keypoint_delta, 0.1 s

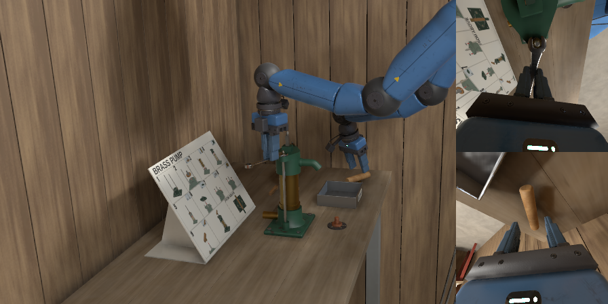R 436 648 1978, 28 94 19, -56 0 83, 52. L 94 459 1551, 0 100 -1, 72 -1 -70, 13. Base. Camera 1497, -2 27 96, 100 6 0

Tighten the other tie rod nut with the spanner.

R498502502501499499501500499 L492499509489501512510500495 B500500500
